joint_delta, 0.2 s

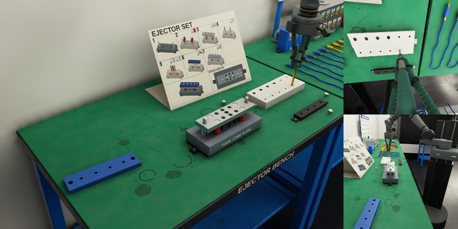R joints 71 19 39 86 -18 65 -88, 113 -567 120, 0 0 -100, -34 -94 0, 12. Torso joints 761. Base. Camera 790 575 722, -13 -82 -56, -99 16 0

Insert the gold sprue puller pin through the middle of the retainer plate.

R498490468490482553494488 B500500500
